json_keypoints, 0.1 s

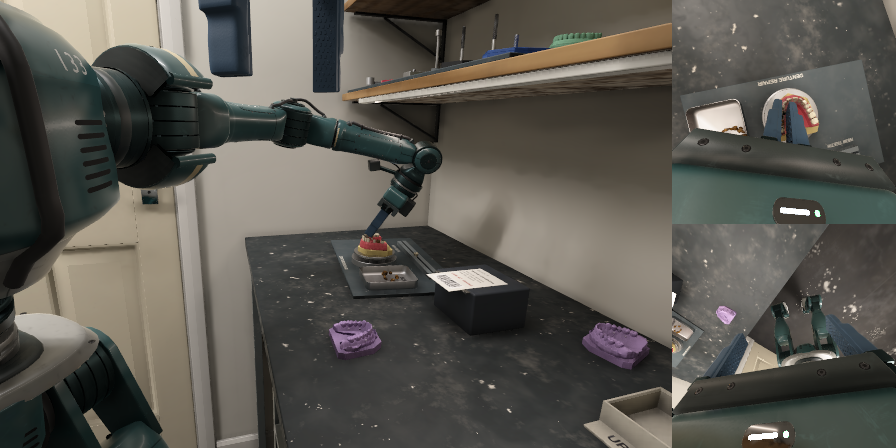R 350 46 374, 0 0 -100, 0 -100 0, 110. L 220 665 93, -54 -5 -84, -10 100 0, 8. Base. Camera 482 -192 340, -37 90 -25, 92 38 1
{"right": {"points": [349.4, 45.4, 493.9, 349.6, 110.5, 374.0, 349.6, -19.5, 373.9]}, "left": {"points": [285.2, 671.5, 194.1, 219.0, 679.0, 93.4, 221.6, 651.2, 93.4]}, "base": [0.0, 0.0, 0.000]}

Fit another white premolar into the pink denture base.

{"right": {"points": [349.5, 45.4, 493.7, 349.7, 110.5, 373.8, 349.7, -19.5, 373.7]}, "left": {"points": [285.2, 671.5, 191.5, 219.0, 678.0, 90.7, 221.5, 652.1, 90.8]}, "base": [-0.1, 0.0, 0.000]}
